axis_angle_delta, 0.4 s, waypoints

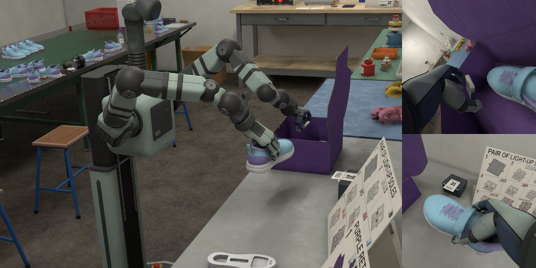R 576 -142 204, -13 53 -84, 97 -12 -22, 64, tips 12 2 105, 17 78 106, 4 80 106, -11 80 103. L 567 324 105, 11 20 -97, -26 -94 -22, 18, tips 14 -18 91, 14 -59 92, 5 -38 53, -9 -35 47. Base. Camera 1125 -1659 843, -42 84 -34, 90 43 -6

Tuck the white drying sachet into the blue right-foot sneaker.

right position: 0.0 0.0 0.0; gripper: 4.8; thumb: 0.1 3.0 -0.3; index: 0.1 -1.6 0.0; middle: -0.1 -1.1 0.0; ring: 0.0 -0.4 0.0
left position: -0.8 0.0 7.6; rotation: -0.12 0.28 -0.95 0.4; gripper: 0.3; thumb: 0.0 -0.3 -0.2; index: 0.0 0.5 -0.2; middle: 0.0 0.0 0.0; ring: 0.0 0.0 0.0
base: -0.1 0.0 0.0
